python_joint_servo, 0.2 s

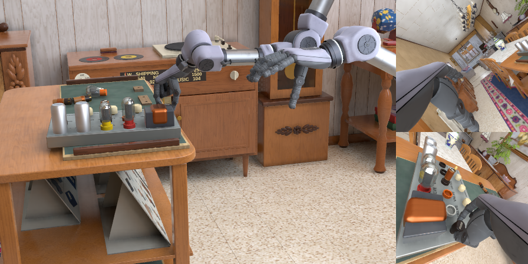R joints 23 -10 69 -37 -67 49, 605 -255 85, 1 -1 -100, 76 -65 2, 11, tips 15 28 124, 22 64 126, 5 45 62, -12 43 56, -28 40 51. L joints -17 3 135 0 -44 0, 455 281 250, 59 4 -80, -80 5 -59, 96, tips 15 12 123, 26 -105 124, 5 -106 125, -16 -106 122, -40 -102 103. Torso joints 609. Base. Camera 902 1503 573, -21 -93 -31, -97 23 -2
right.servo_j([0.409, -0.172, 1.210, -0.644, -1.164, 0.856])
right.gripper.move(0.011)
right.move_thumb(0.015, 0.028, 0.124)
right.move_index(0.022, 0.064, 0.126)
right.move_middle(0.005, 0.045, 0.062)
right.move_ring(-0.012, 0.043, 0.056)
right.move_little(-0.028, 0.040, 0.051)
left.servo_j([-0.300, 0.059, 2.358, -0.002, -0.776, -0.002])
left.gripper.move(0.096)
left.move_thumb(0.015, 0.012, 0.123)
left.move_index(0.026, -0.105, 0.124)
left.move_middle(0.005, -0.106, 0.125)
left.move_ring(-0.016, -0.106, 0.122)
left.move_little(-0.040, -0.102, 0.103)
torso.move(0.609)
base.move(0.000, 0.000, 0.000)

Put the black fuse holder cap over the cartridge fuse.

right.servo_j([0.464, -0.195, 1.093, -0.768, -1.254, 1.138])
right.gripper.move(0.000)
right.move_thumb(0.017, 0.040, 0.121)
right.move_index(0.021, 0.053, 0.122)
right.move_little(-0.027, 0.039, 0.052)
left.servo_j([-0.300, 0.060, 2.359, -0.002, -0.778, -0.002])
